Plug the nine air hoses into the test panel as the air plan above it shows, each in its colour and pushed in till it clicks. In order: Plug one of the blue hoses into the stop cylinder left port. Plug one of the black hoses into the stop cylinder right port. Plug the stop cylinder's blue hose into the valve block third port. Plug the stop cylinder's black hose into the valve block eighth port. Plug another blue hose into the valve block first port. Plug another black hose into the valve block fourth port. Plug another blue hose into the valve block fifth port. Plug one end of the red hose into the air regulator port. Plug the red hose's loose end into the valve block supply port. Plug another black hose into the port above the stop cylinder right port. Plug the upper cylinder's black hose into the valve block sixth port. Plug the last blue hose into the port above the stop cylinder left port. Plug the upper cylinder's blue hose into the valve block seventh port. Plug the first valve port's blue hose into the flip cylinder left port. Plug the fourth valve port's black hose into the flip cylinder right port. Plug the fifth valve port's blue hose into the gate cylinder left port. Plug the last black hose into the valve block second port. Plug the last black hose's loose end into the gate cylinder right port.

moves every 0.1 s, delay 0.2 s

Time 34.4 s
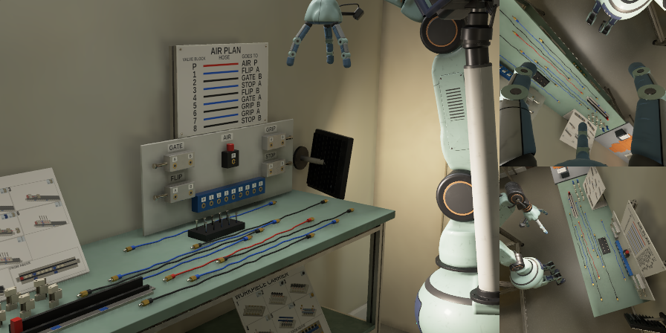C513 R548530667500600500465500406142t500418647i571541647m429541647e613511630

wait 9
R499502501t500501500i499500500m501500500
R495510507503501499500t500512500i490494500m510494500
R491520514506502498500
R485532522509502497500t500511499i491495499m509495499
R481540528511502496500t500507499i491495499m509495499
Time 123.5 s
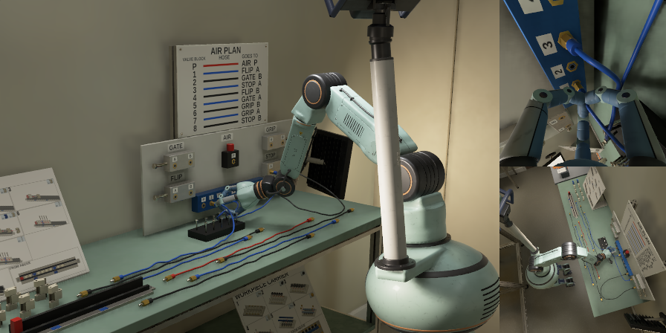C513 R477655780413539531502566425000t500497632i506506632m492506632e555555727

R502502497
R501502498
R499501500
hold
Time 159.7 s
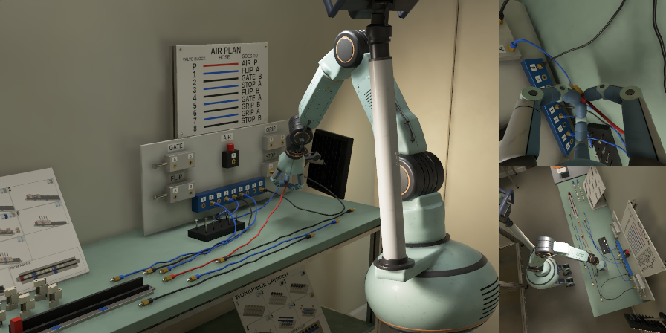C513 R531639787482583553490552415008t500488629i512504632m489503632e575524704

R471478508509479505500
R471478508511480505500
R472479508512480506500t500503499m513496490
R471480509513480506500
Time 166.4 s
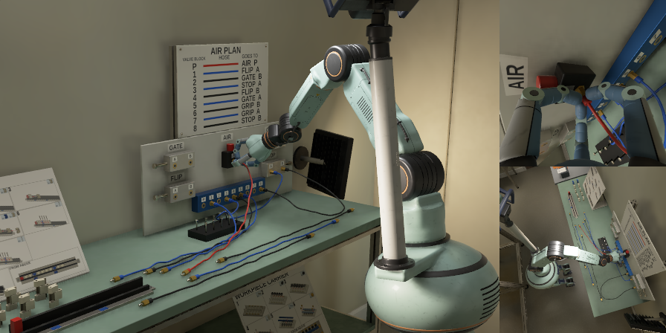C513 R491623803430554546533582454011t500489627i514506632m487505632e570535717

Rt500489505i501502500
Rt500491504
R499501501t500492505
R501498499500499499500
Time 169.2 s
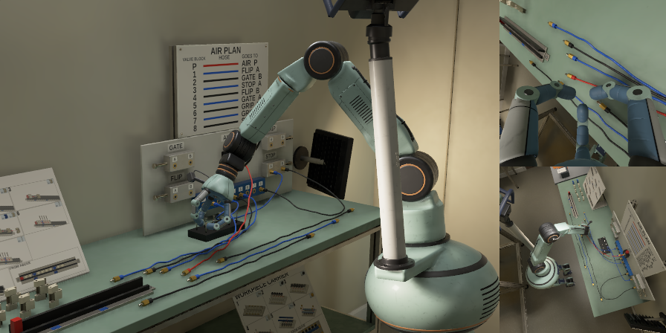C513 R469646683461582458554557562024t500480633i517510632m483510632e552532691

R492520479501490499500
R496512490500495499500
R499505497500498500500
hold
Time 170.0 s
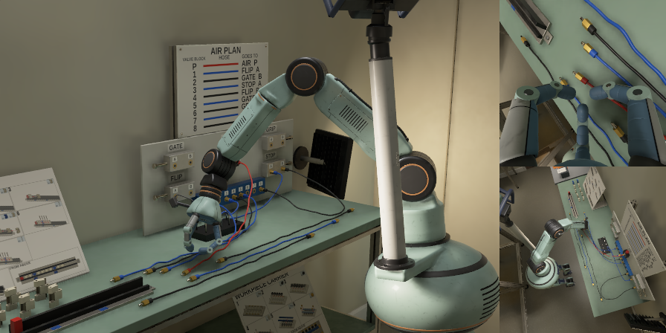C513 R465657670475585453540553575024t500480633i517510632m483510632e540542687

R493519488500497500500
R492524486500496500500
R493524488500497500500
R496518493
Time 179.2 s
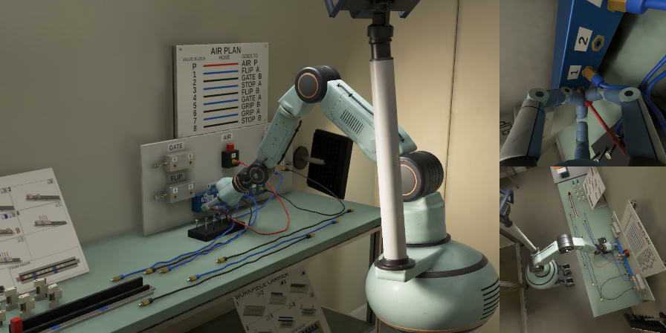C513 R467655776429557542531578445005t500495629i511506634m488505634e549550716

hold
R499499501t500508494m522490482
hold
hold
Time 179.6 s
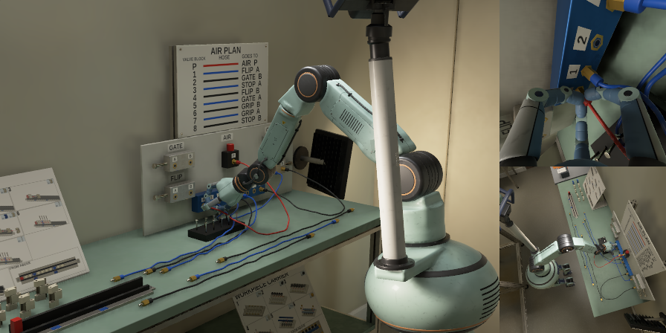C513 R467655776429557541530578445005t500494630i511505634m488504634e549549716

hold
hold
hold
hold
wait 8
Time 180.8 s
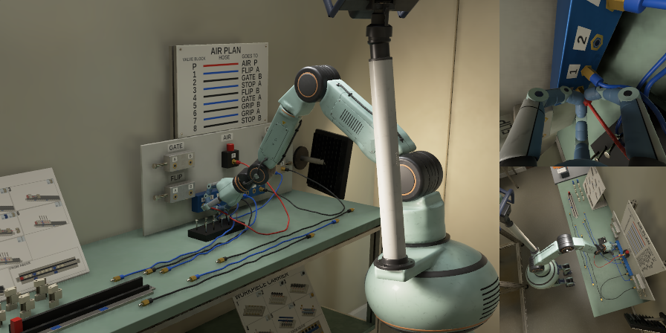C513 R467655775429557541531578445005t500493630i511505635m488504634e550549715

hold
hold
hold
hold
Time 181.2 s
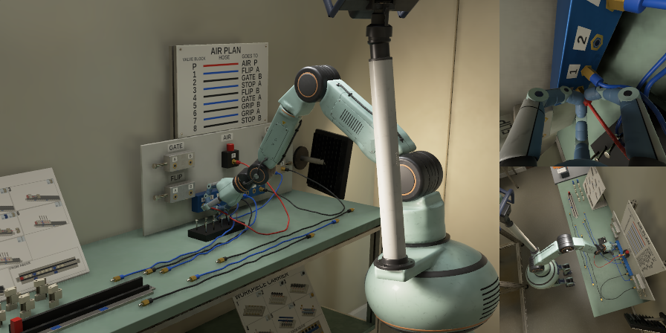C513 R467655775429557541531578445005t500493630i511505635m488504634e550549715

hold
hold
hold
hold
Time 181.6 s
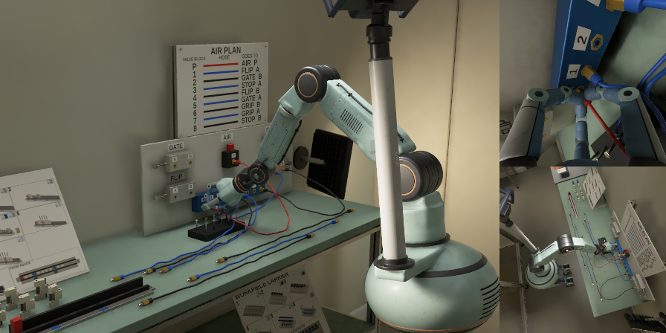C513 R467655775429557541531578445005t500493630i511505635m488504634e550549715

hold
hold
hold
hold
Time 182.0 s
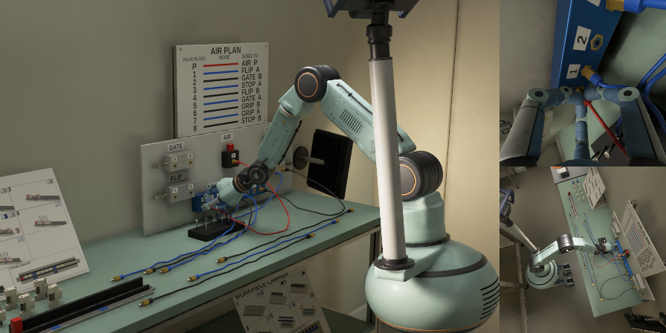C513 R467655775429557541531578445005t500493630i511505635m488504634e550549715

hold
hold
hold
hold
hold
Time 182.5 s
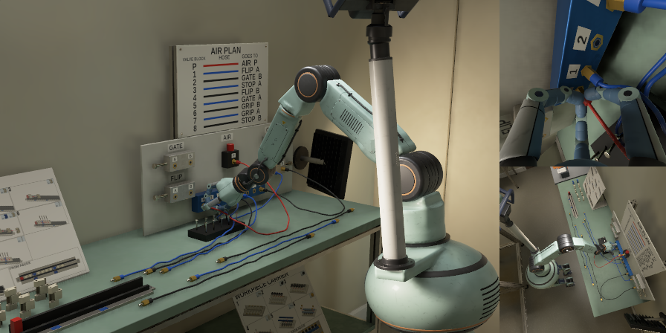C513 R467655775429557541531578445005t500493630i511505635m488504634e550549715

hold
Ri478489481
Rt500505496i482491485m519492485
Rt500497499i493497492m508498492
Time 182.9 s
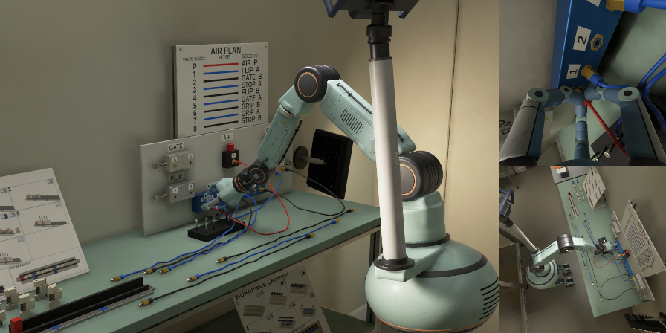C513 R467655775429557541531578445005t500493630i511505635m488504634e550549715

Rt500489502i503503497m497504497
Rt500487503i506505498m495506498
Rt500486505i507506500m494507500
Rt500486505i507505501m495506501
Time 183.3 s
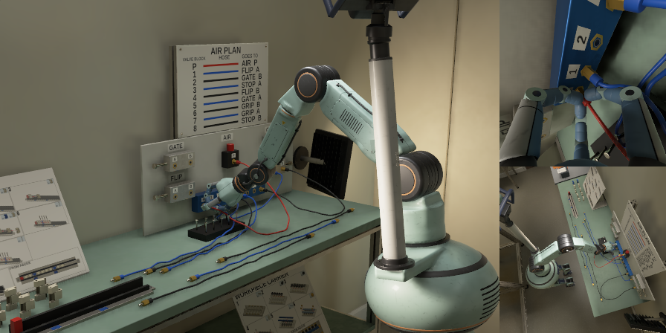C513 R467655775429557541530578445008t500491628i512506632m487505632e549549716

Rt500487505i506504501m498502500
Rt500488505
Rt500491504i504502501m501499500
R498501502
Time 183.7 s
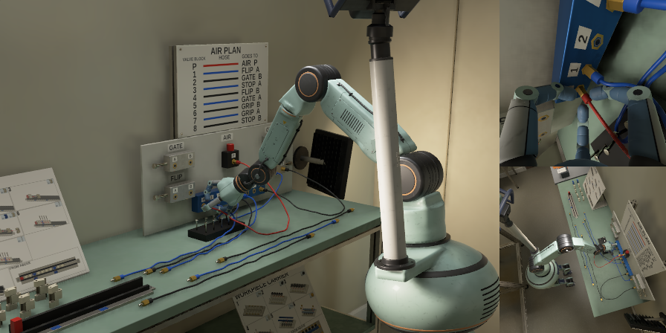C513 R468654775428556542530579446025t500481631i517511632m482511632e550549715

R502497500498501498500t500492505
R507491497496502497500i502500501
R517480492494504497500t500496503
R528468487493506496500t500504499i501499501
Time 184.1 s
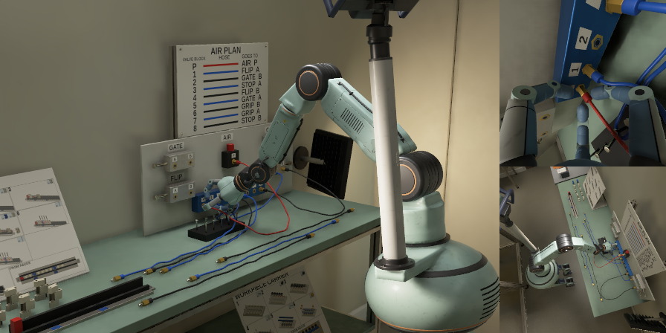C513 R469653775430557542530578445029t500475634i518512632m483510633e550548715

R537459483493507496500t500507498i499499501
R540457483494507497500t500507497i498499500
R543458486495509497500
R547459490495511497500i498499499
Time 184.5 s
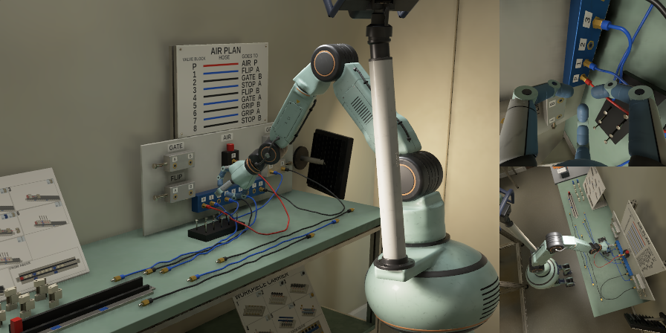C513 R482639769436564543528571435027t500478634i519511633m483510633e560534707

R551465498495513497500
R555472507495515497500
R557481515495517497500
R557488522495519496500
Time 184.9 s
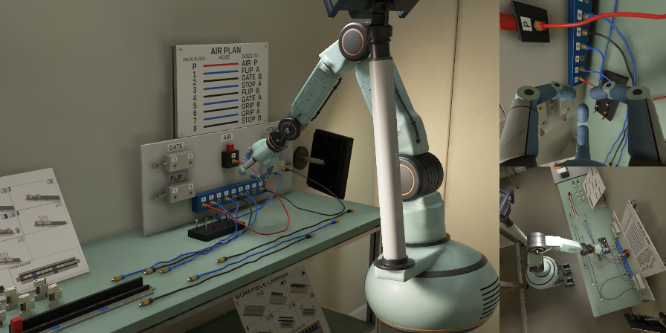C513 R503623766446569548518565426024t500480633i517510633m483510633e577519694

R556493527495520496500
R555495530495520496500
R554498532495520496500
R553499533496519496500
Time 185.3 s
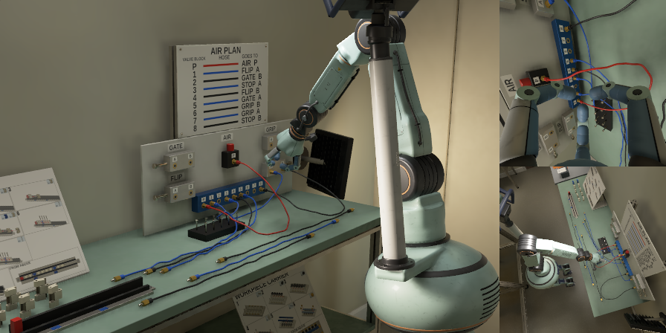C513 R528619776463575555499559419023t500481633i517510632m483510633e586515688

R554499533496520496500
R553500532496520497500
R553504532496521497500
R552509531495521496500
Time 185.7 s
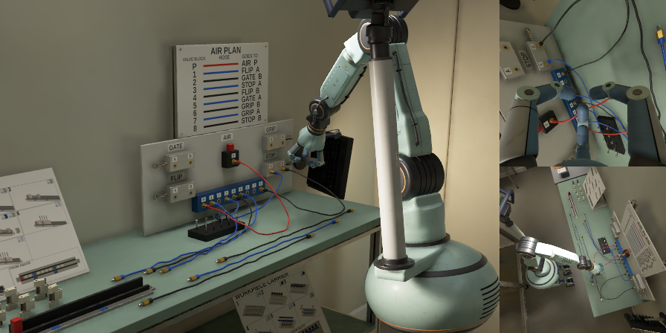C513 R550619789483580558478554419023t500481633i517510632m483510633e589515691

R550517529493520496500
R547525527492520496500
R540537521491518495500
R531548515489516494500
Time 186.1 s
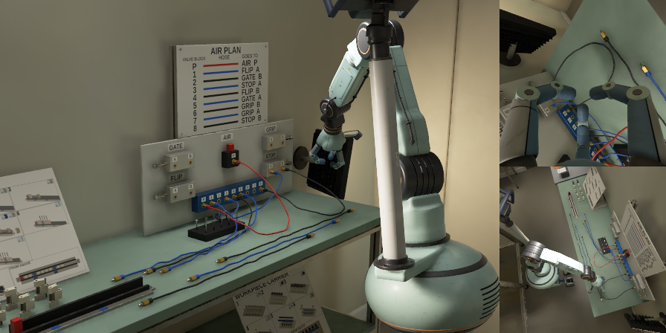C513 R572625801503585552457548424023t500481633i517510632m483510633e589518700

R523551511489513494500
R518548510490511495500
R513538507493508497500
R507524505496505498500
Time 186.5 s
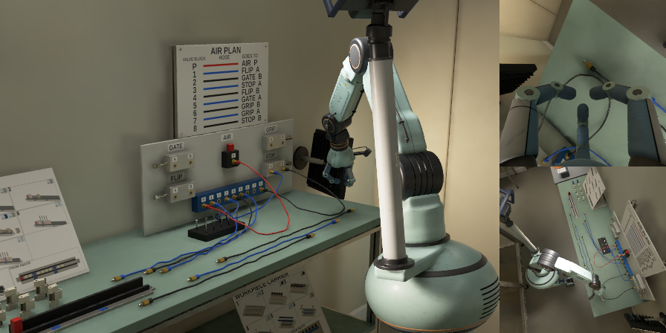C513 R586645807520592535444540428023t500481633i517510632m483510633e586529719

R504512503
R501504501500501499500
hold
hold
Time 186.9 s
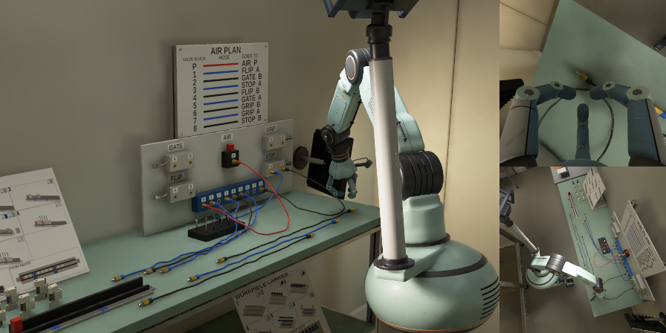C513 R589654809524593528440537429023t500481633i517510632m483510633e585538728

R503510503
R506520506
R508526508
R508526508
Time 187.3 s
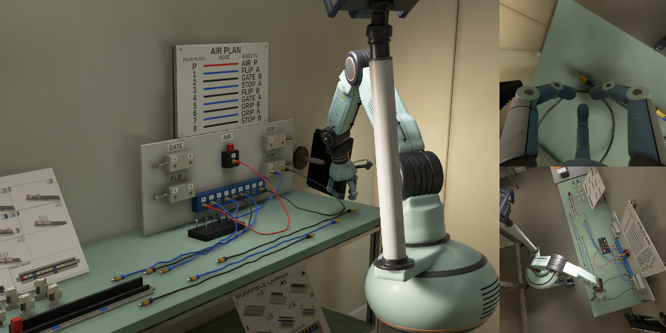C513 R590657810525593528440537430023t500481633i517510632m483510633e585539729

R506521505
R503513502
R504506497502500499500
R508501492503500498500
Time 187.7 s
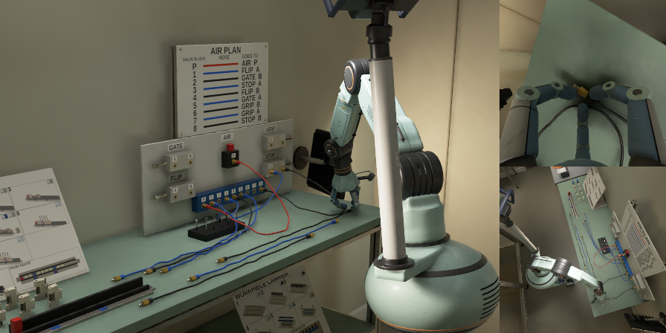C513 R592667813525593528440537430023t500481633i517510632m483510633e585545736

R512499487503500497500
R514499485504500496500
R513500486505501495500
R510500488506501494500
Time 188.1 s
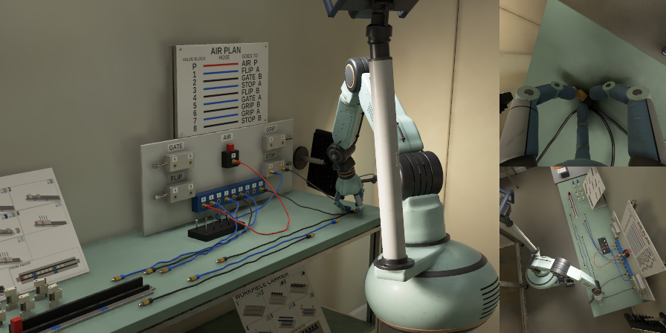C513 R597667809528591532441542431024t500481633i517510632m483510633e586544735

R507499492506500495500
R504500495504499497500m501500500
R499500499
R495500501501500499500
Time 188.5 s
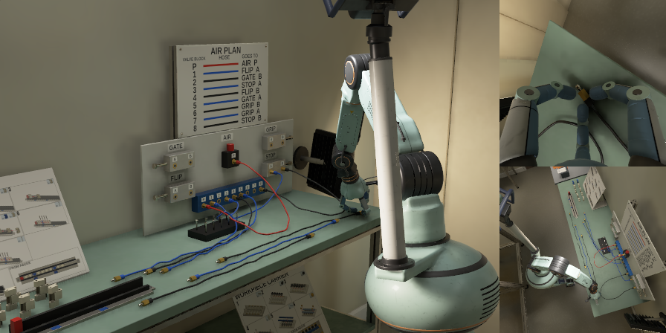C513 R601667804534586539444552435024t500481633i517510632m483510633e585542732

hold
hold
hold
hold
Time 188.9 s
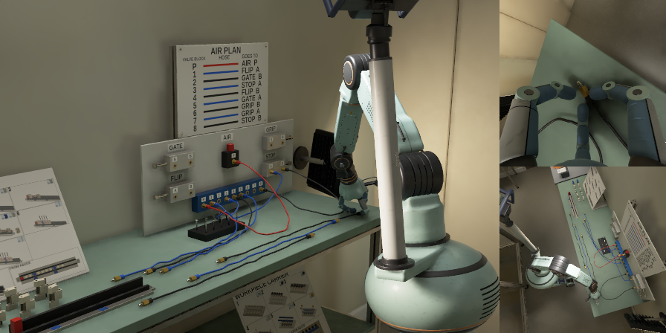C513 R599667805535585541445553436023t500481633i517510632m483510633e584542732

hold
R499503500500508500500
R498506499500516500500
R496507499500519500500
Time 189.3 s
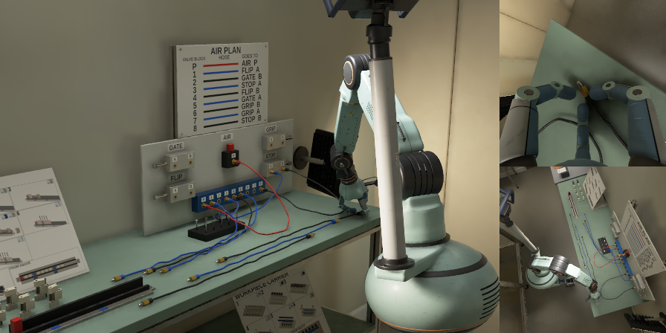C513 R600667805535585540444553437023t500481633i517510632m483510633e584542732

R497506499500518500500t500505500i496498500m504497500
R499505499499511500500
R500505500499504500500i496499501m503498501
R501506500500501500500t500499500i495499500m504499500
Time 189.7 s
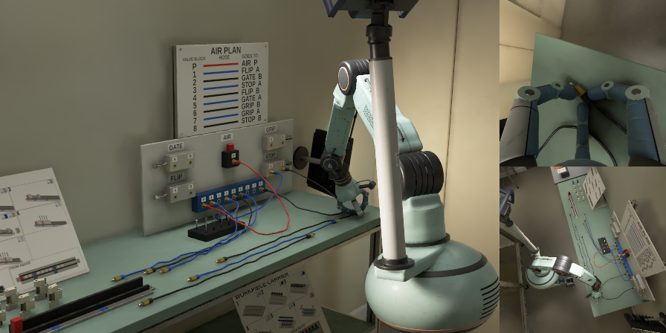C513 R598669804544585530429553453018t500483633i516507632m485507632e581546735

Ri500502500m505499500
R501507500m505499500
R501506500i499502500m501501500
R501502500t500503499i494500498m504499497
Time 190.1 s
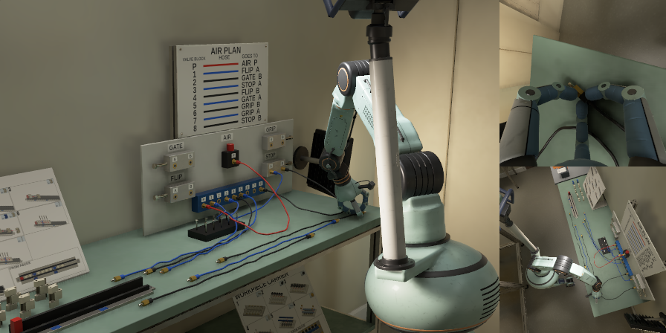C513 R598669804544585529428553454014t500482632i514505632m489505632e581547735

R500496499
R498488498
R496481498t500502499i494499497m505499497
R495480497t500502499i493498497m506499496
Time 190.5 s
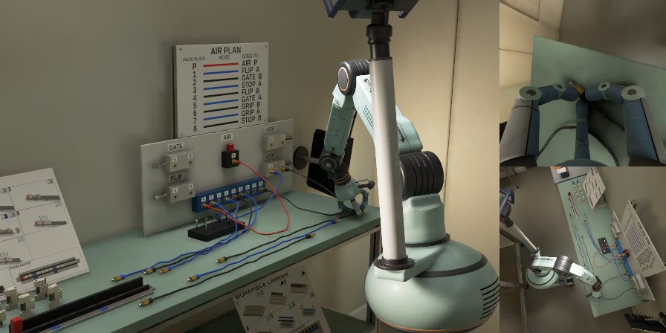C513 R598668803544585529428553454012t500485631i513505632m489504632e581546735

R496484497t500502499i493498496m507498496
R498491499t500502499i492497495m508498495
Rt500502499i491497495
Rt500502499i491497494m509497494
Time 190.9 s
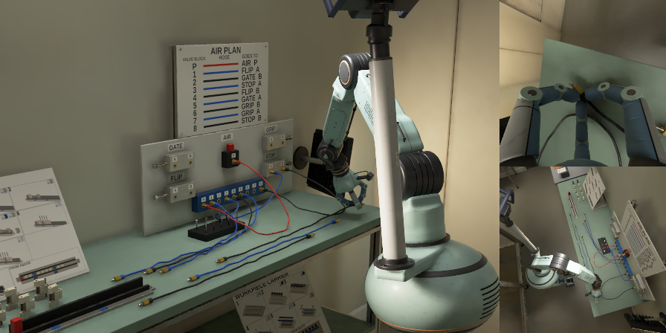C513 R596660802544585529429553454010t500486630i513505632m489504632e581541730

Rt500502499i490497493m510497493
R500499500t500502499i489496493m511497492
Rt500503499
R500500500i489496492m512496492
